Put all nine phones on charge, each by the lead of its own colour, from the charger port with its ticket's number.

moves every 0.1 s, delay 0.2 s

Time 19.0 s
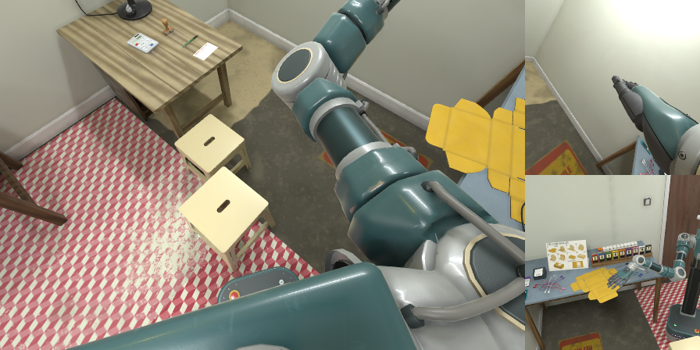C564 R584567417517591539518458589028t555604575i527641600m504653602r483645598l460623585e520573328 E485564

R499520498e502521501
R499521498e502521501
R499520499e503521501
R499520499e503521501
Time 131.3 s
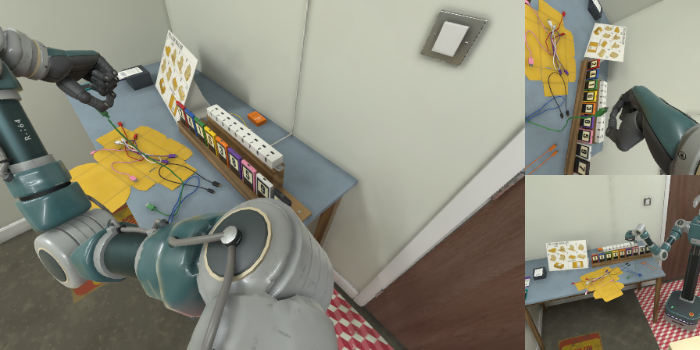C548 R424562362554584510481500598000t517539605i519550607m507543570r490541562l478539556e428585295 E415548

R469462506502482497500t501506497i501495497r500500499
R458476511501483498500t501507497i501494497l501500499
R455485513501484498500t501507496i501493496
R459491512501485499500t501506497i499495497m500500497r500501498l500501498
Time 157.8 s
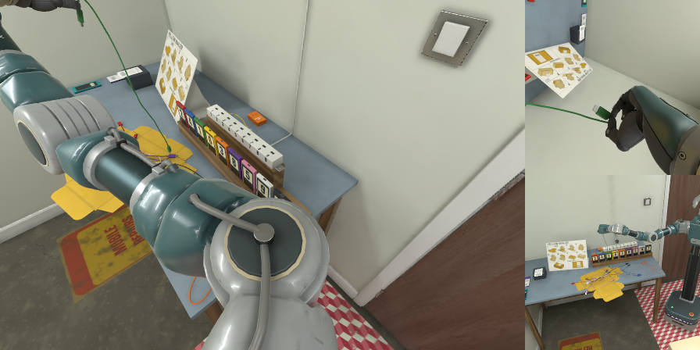C548 R396536416572531562435500576000t517538607i519552609m507546562r490544556l477542551e433553319 E415548

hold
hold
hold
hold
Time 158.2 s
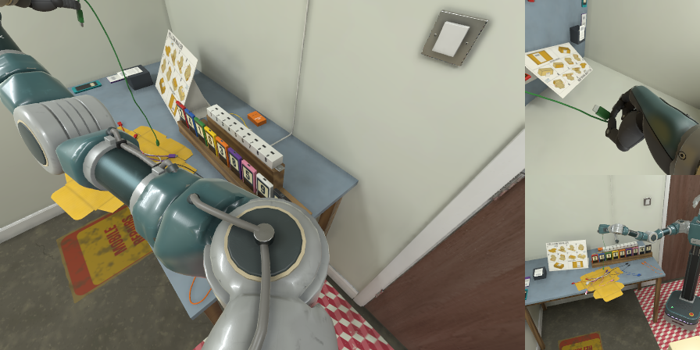C548 R396536416572531562435500576000t517538607i519552609m507546562r490544556l477542551e433553319 E415548

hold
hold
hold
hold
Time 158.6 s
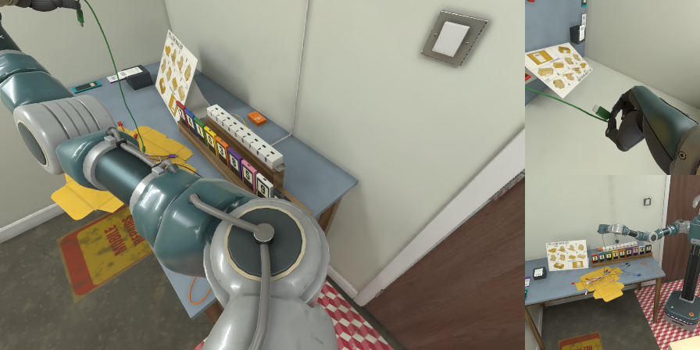C548 R396536416572531562435500576000t517538607i519552609m507546562r490544556l477542551e433553319 E415548

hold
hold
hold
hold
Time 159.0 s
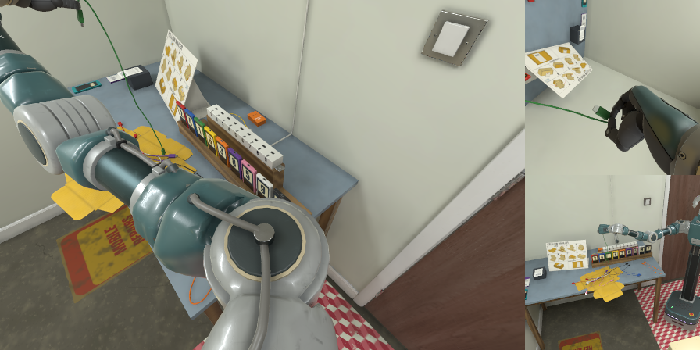C548 R396536416572531562435500576000t517538607i519552609m507546562r490544556l477542551e433553319 E415548

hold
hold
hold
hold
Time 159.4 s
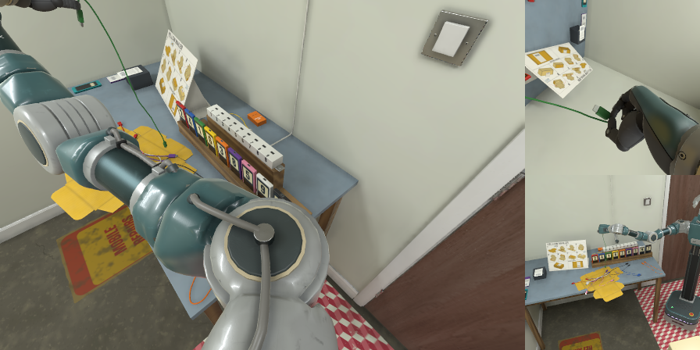C548 R396536416572531562435500576000t517538607i519552609m507546562r490544556l477542551e433553319 E415548

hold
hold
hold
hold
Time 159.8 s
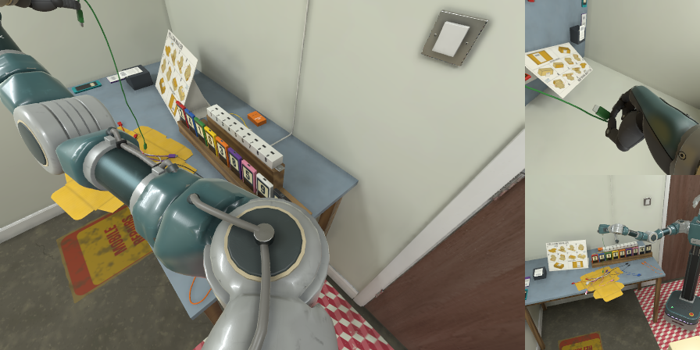C548 R396536416572531562435500576000t517538607i519552609m507546562r490544556l477542551e433553319 E415548

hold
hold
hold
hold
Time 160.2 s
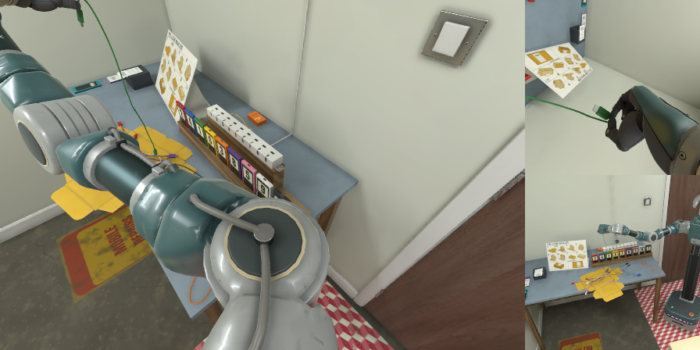C548 R396536416572531562435500576000t517538607i519552609m507546562r490544556l477542551e433553319 E415548

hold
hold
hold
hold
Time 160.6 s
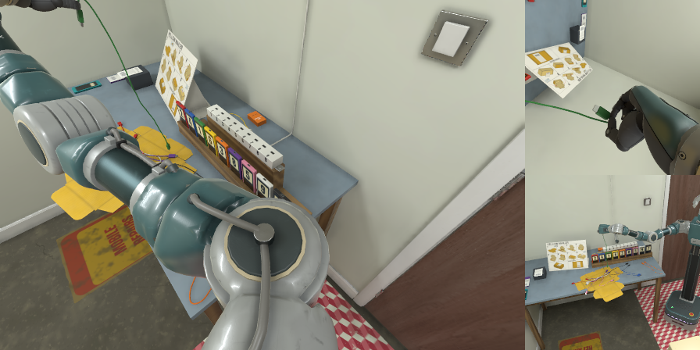C548 R396536416572531562435500576000t517538607i519552609m507546562r490544556l477542551e433553319 E415548

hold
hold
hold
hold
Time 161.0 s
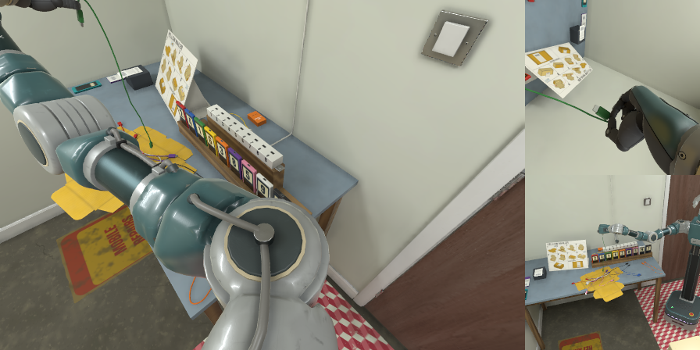C548 R396536416572531562435500576000t517538607i519552609m507546562r490544556l477542551e433553319 E415548

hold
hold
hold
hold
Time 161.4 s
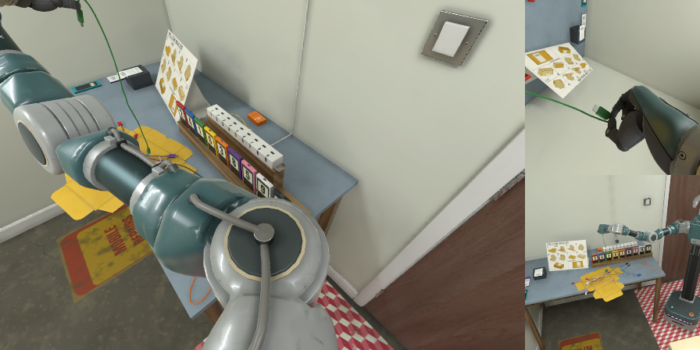C548 R396536416572531562435500576000t517538607i519552609m507546562r490544556l477542551e433553319 E415548

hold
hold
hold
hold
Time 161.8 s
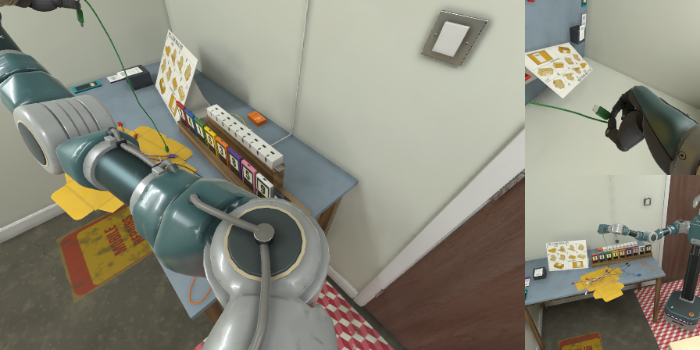C548 R396536416572531562435500576000t517538607i519552609m507546562r490544556l477542551e433553319 E415548

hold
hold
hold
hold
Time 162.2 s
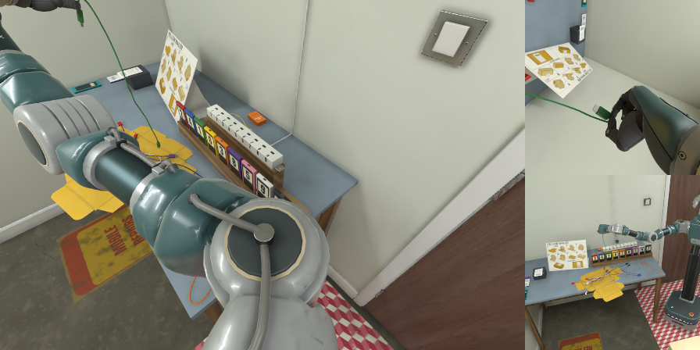C548 R396536416572531562435500576000t517538607i519552609m507546562r490544556l477542551e433553319 E415548

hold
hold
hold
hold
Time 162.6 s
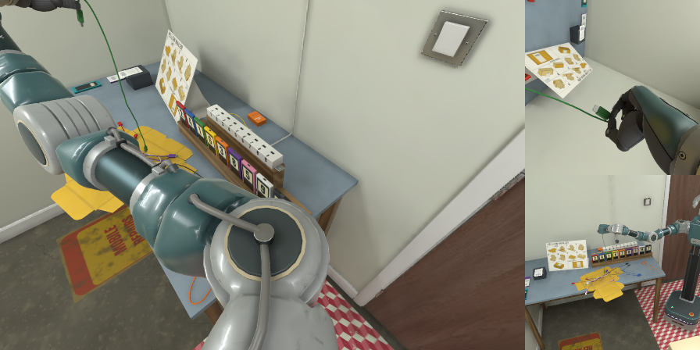C548 R396536416572531562435500576000t517538607i519552609m507546562r490544556l477542551e433553319 E415548

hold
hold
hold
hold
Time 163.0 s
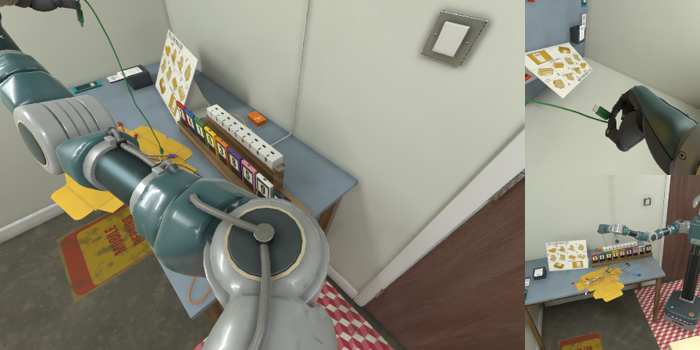C548 R396536416572531562435500576000t517538607i519552609m507546562r490544556l477542551e433553319 E415548

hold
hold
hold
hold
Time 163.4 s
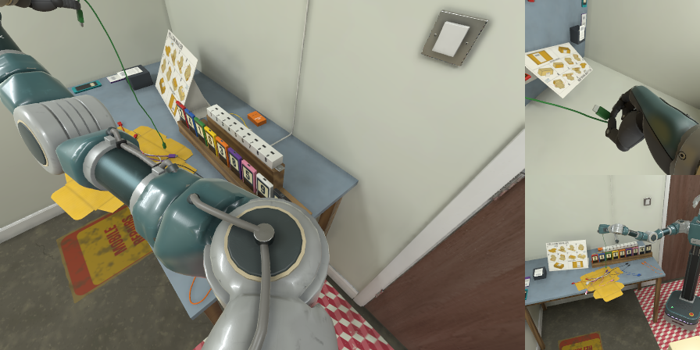C548 R396536416572531562435500576000t517538607i519552609m507546562r490544556l477542551e433553319 E415548

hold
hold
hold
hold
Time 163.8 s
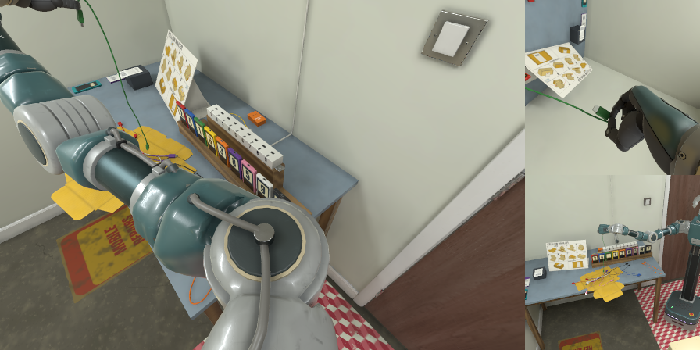C548 R396536416572531562435500576000t517538607i519552609m507546562r490544556l477542551e433553319 E415548

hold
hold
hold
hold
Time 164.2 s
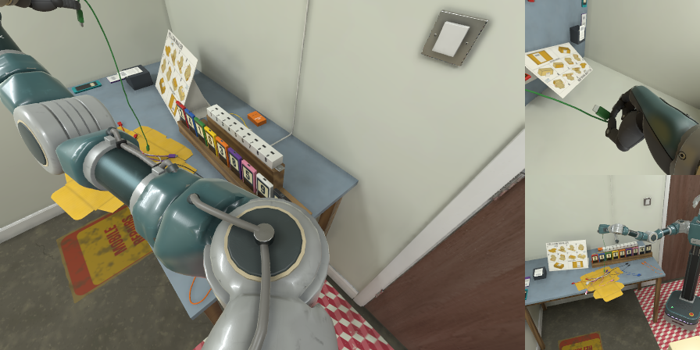C548 R396536416572531562435500576000t517538607i519552609m507546562r490544556l477542551e433553319 E415548

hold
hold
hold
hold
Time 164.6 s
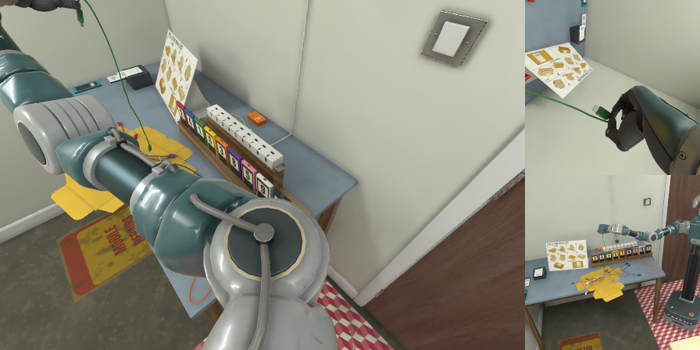C548 R396536416572531562435500576000t517538607i519552609m507546562r490544556l477542551e433553319 E415548

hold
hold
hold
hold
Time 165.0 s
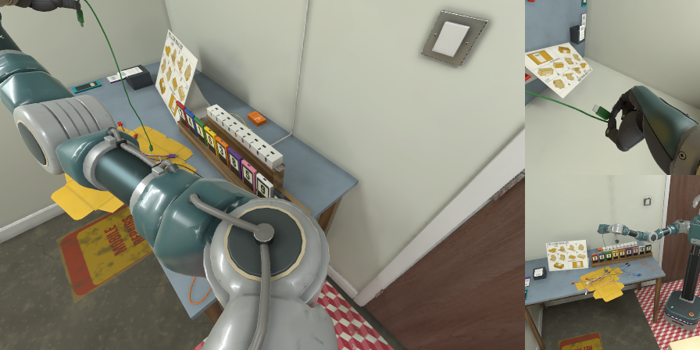C548 R396536416572531562435500576000t517538607i519552609m507546562r490544556l477542551e433553319 E415548

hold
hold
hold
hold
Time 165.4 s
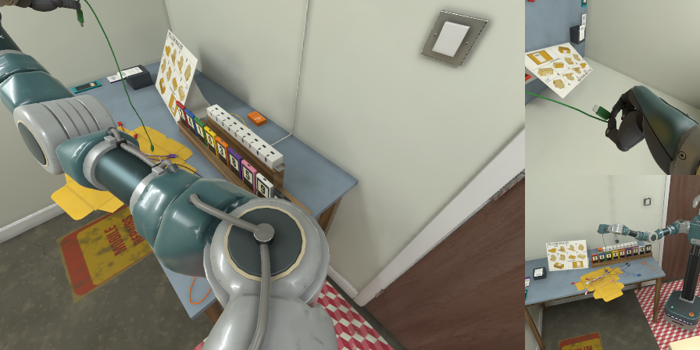C548 R396536416572531562435500576000t517538607i519552609m507546562r490544556l477542551e433553319 E415548

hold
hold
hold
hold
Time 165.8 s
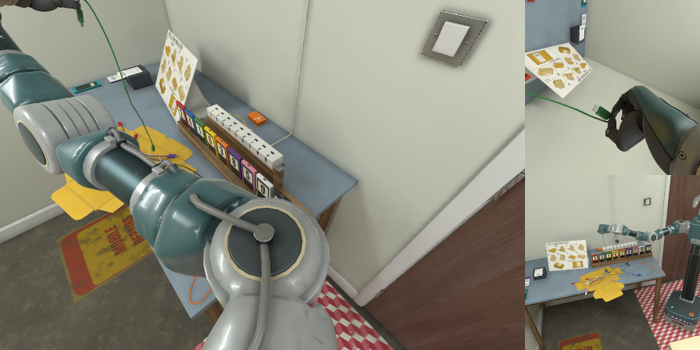C548 R396536416572531562435500576000t517538607i519552609m507546562r490544556l477542551e433553319 E415548

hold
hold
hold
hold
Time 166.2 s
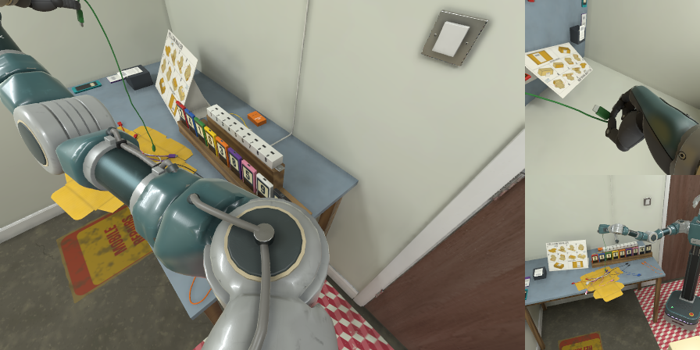C548 R396536416572531562435500576000t517538607i519552609m507546562r490544556l477542551e433553319 E415548

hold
R502499496500500501500
R503498489497500504500
R503498480493500508500
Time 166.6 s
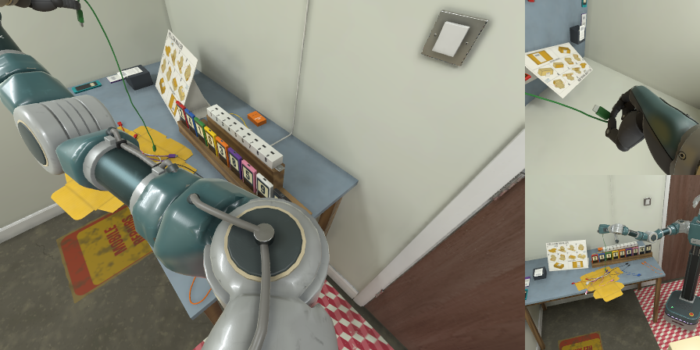C548 R396536416572531562435500576000t517538607i519552609m507546562r490544556l477542551e433554318 E415548

R504498466491500511500
R504498453491500512500
R504499442491500511500t502513492i503488491l501500500
R504499436491500510500t502515491i503486490
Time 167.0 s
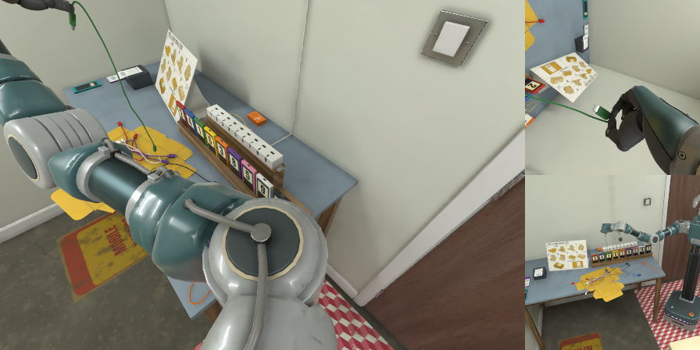C548 R397537404566548558434500575000t517538607i519552609m507546562r490544556l477542551e429559311 E415548

R504500436492501509500t503517489i504484488e486513464
R504500440492501509500t503519487i504482486
R503499449491501510500t503521485i505480484
R504498458490501510500t504523483i506479482
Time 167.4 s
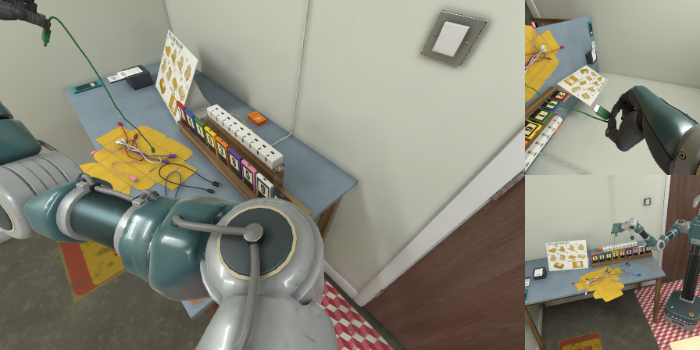C548 R398538379558563551434499575000t517538607i519551609m507546562r490544556l478542551e424566297 E415548

R504498469490501510500
R503498479491500510500
R502498489t503521485i505480483
R502499496498501502500t503517488i504483487m500500499r500500499l500500499
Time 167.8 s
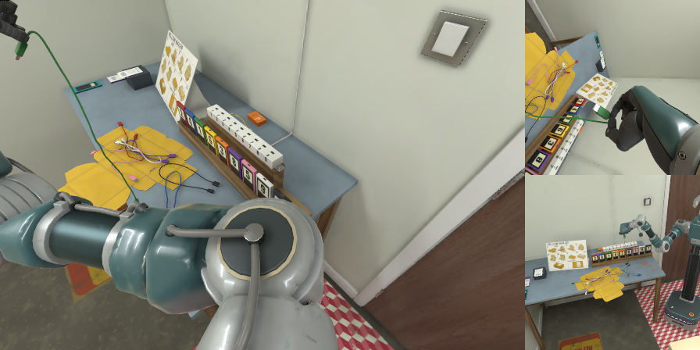C548 R399538365548577542434500575000t517539607i519551609m507546562r490544556l478542551e422564289 E415548

Rt502513492i503487491l500501499
R501499499t502512493i503489492
hold
Rm500500501l501499501
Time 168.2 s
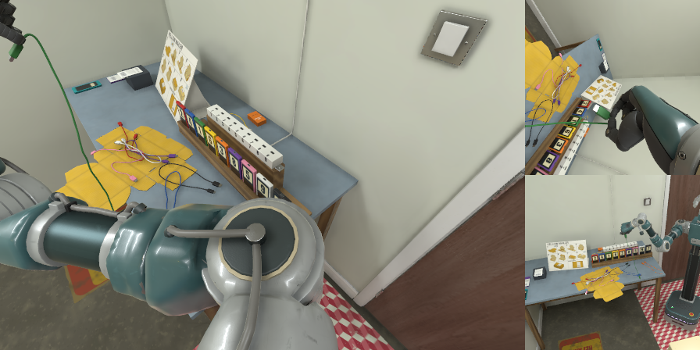C548 R399538364547579540435500576000t517538607i519552609m507546561r490544555l478543550e422563289 E415548

R501499498
hold
R501502498
R502512499
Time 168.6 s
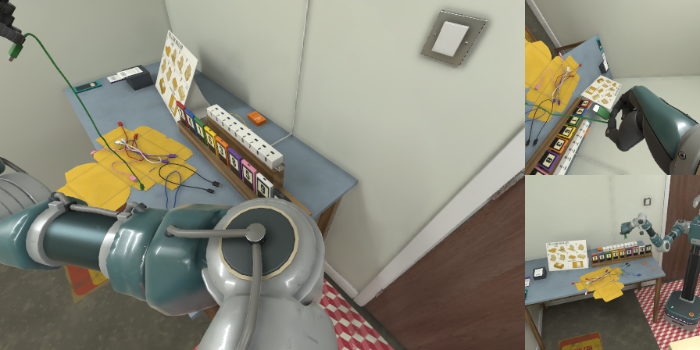C548 R399538364547579540435500576000t517538607i519552609m507546562r490544555l478542551e422563289 E415548

R502524500
R503537502502500498500
R506545507505500495500
R514547517509500489500
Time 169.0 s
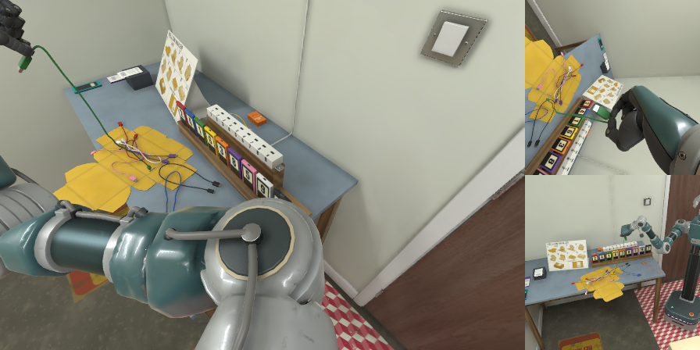C548 R399547365548578541435500576000t517538607i519552609m507546562r490544555l478542551e423571288 E415548

R522543529512500485500e528556525
R529537539512500486500e534551537
R533531545510500489500e534540535
R535527547508500491500
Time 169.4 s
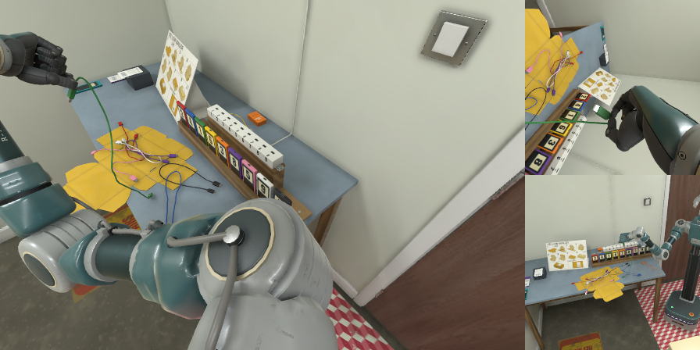C548 R407565377560561551435500576000t517538607i519552609m507546562r490544555l478542551e433593296 E415548

R534526546506500493500
R534527547505499494500
R535527547504499495500
R536527548504500496500t502513492i503488491
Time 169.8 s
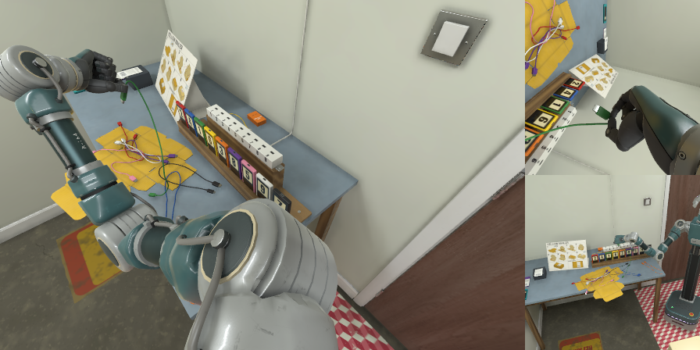C548 R421576397566549557435500576000t517538607i519552609m507546562r490544555l478542551e445604306 E415548

R535527548504500496500t502515491i503486490
R535527548504500496500t503517489i504484488
R535527548504500496500t503519487i504482486
R535527548504500496500t503521485i505480484
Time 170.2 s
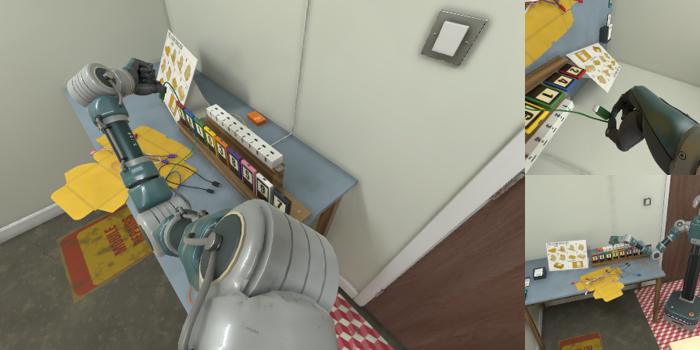C548 R435587418569542559435501576000t517538607i519552609m507546562r490544555l478542551e457610316 E415548

R535526547504499496500t504523483i506479481
R533525544503499496500
R531524540503500497500
R525525533503500498500
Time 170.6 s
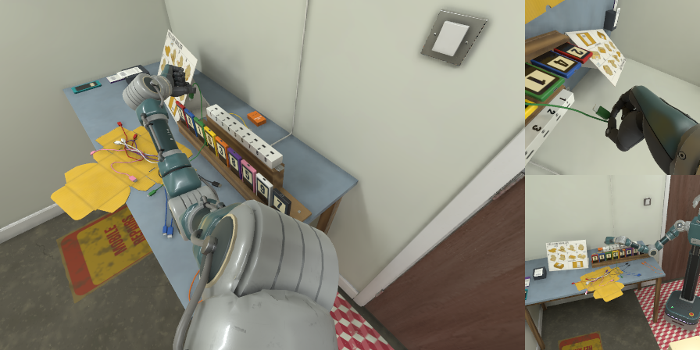C548 R448598439571534561435501576000t517539607i519552609m507546562r490544555l478542551e468610325 E415548

R520526525
R514525515501499499500
R509520507t503521485i505480484
R504512502t503517489i504484488m500500499l500501499
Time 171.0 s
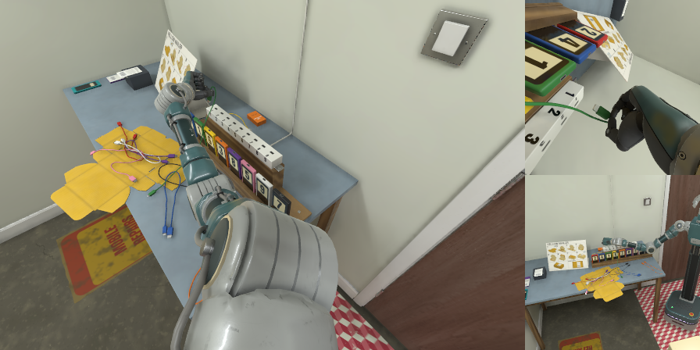C548 R457609450572531562435500576000t517539607i519552609m507546562r490544555l478542551e475608330 E415548

Rt502513492i503488491r500500499
Rt502512493i503489492
R501498498m500500501l500500501
Rr500500501
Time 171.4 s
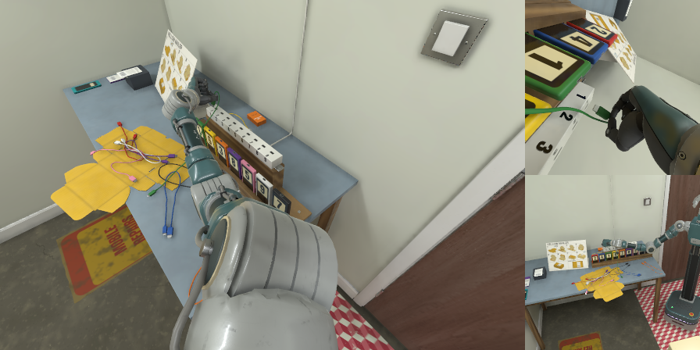C548 R457612451572531562435500576000t517538607i519552609m507546561r490544555l478543550e476609330 E415548

hold
R502500500502502497500t501511494
R503501501506504492500t501510494i502490493
R503503502509504489500
R502506501508504490500
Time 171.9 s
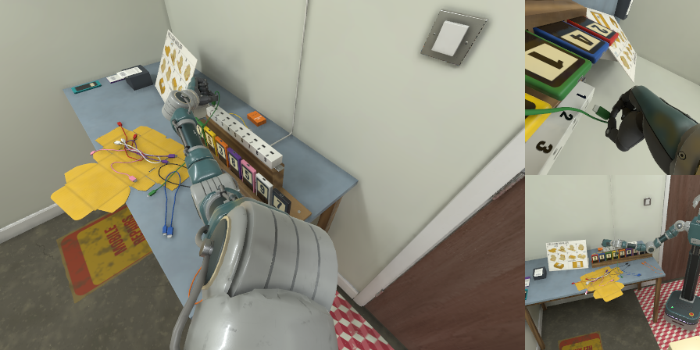C548 R458612452574527561436500577000t517538607i519552609m507545562r490544556l477542551e476608331 E415548

R502504500505503494500t501510495
R502501499502501497500
Rt501509495i501491494
hold
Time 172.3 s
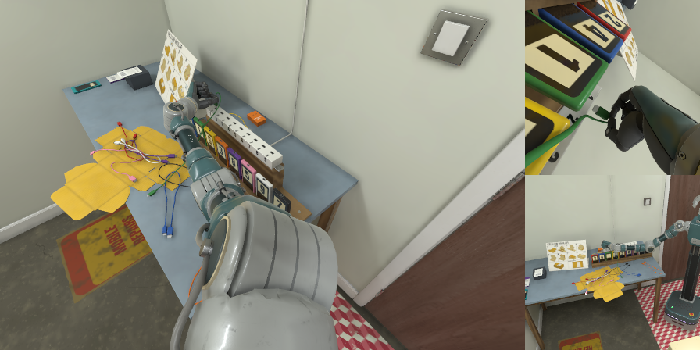C548 R458613453579512560440500580000t518538607i520552609m507546562r490544556l477542551e477607332 E415548

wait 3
R501499498
hold
hold
R501500498502502500500
R500500498504503500500
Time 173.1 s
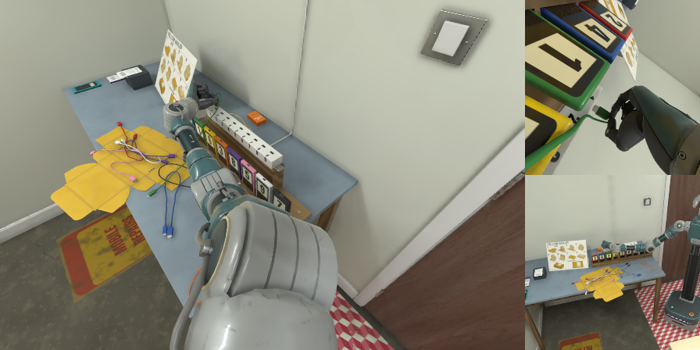C548 R458614453579512560440501580000t518538607i520552609m507546562r490544556l477542551e477607333 E415548

R500500498
R501501498
R502503498
R501504498500500501500
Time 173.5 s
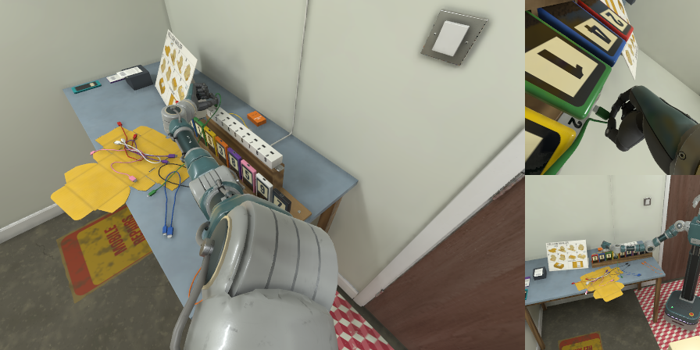C548 R458614453581510558442498581000t518538607i520552609m507546562r490544556l477542551e476606333 E415548

R499503497498500504500
R497503496495500507500t501510494i501490493
R497503496496500506500t502512493i502489492
R499502497498500503500t502514492i502487491
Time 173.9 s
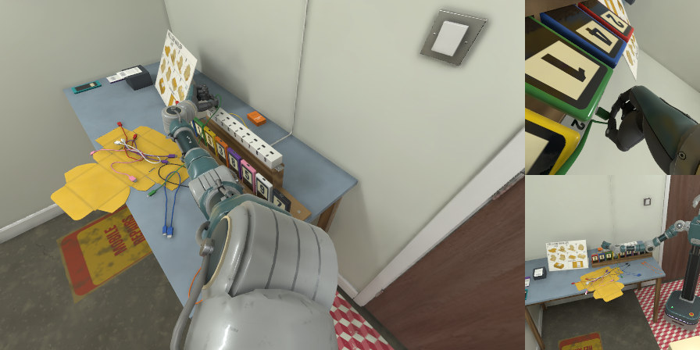C548 R457616453580515557442497582000t517538607i520552609m507546562r490544556l477542551e475605333 E415548

R500502497t503515491i503485489
Rt503517489i504484488
Rt503518488i504483487
R499501497498500500500
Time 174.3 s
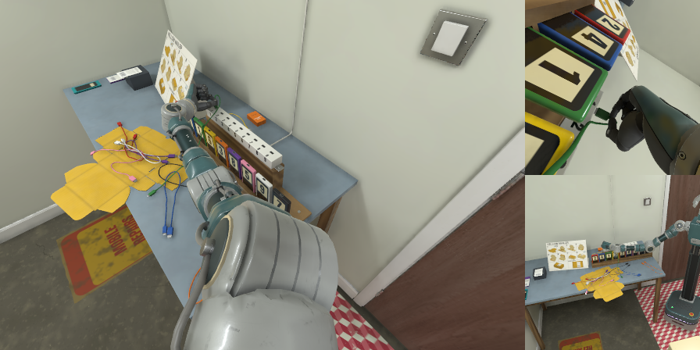C548 R457616452580518557442497582000t516538607i519552609m507546562r490544556l477542551e475605333 E415548

R498502496497500499500t504518488
R499505496i504483486
R500508497
R500510497
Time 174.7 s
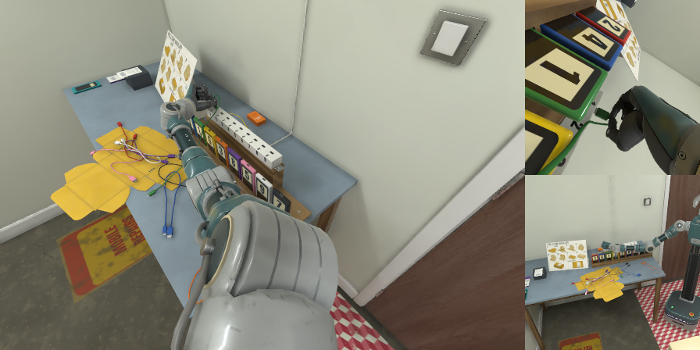C548 R457616452580518557442499582000t516538607i519552609m507546562r490544556l477542551e474605333 E415548

R500511497
hold
hold
R500505498
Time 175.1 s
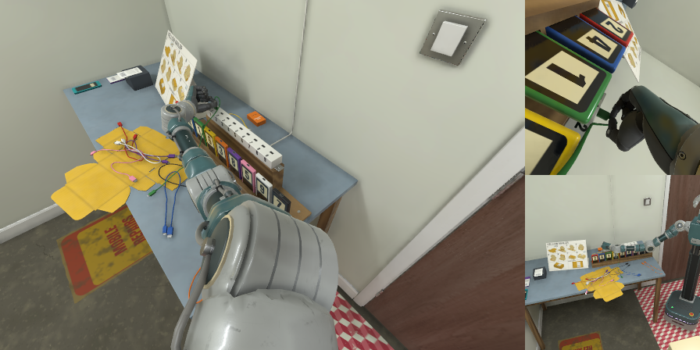C548 R457618452580518557442499582000t516538607i519552609m507546562r490544556l477542551e474605334 E415548

R500503498l501499500
R500501498t503512492i503489491m500499503r500499502l501499501
R501500498t502502497i501501496r500498506l501498503
Rt501494499i499510498m500499509r500496507l501497506
Rt501492500i499511499m500499505r500498507l501498507
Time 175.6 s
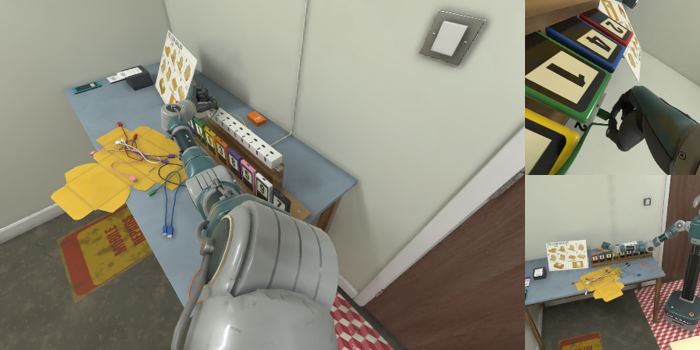C548 R457617452580518557442500582000t516538607i519552609m507545564r490543557l478541551e474605333 E415548

Rt500492501i498511501r500499505
Ri499504501m500500502r500500502
Rt500499500m500500504r500500501l500500501
R501498498t500501500i500499500
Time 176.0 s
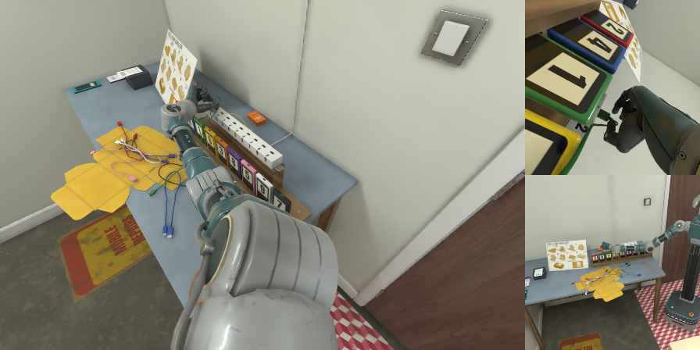C548 R457618452580519557442500582007t517531606i518563607m507544570r490540565l479539558e474605333 E415548

R500497497
R493490492i500499500
R485484485500498500500
R478480475497494504500e489514481
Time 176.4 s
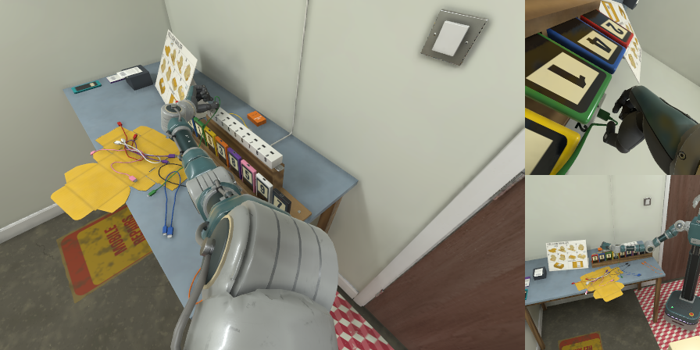C548 R457617451580519557442500582008t517531606i518564608m507544574r490540566l479539559e474606332 E415548

R477481467494490508500
R477484461488490515500
R477489460483490520500
R477493462479492522500
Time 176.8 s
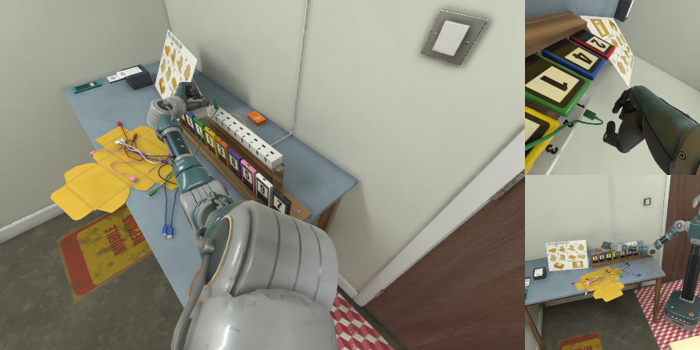C548 R448611443574526562436500577008t517531606i518563608m507544574r490540566l479539559e471612325 E415548

R479498464477494523500
R480506466476495523500
R481515467476496522500
R482523468476497521500
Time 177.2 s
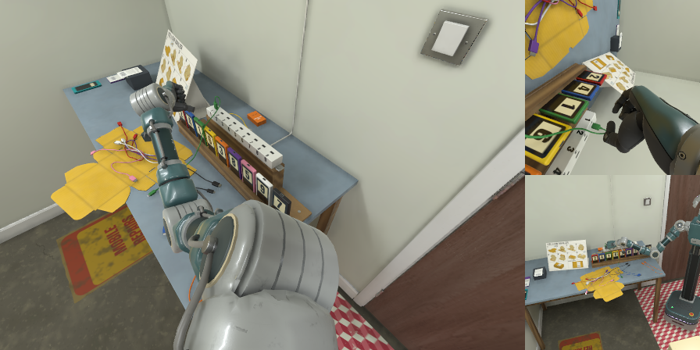C548 R438610427554562557427500568007t517531606i518563608m507544574r490540566l479539559e461613316 E415548

R482529470477498520500
R483534471478498519500
R483538472479498518500
R484540472479499518500
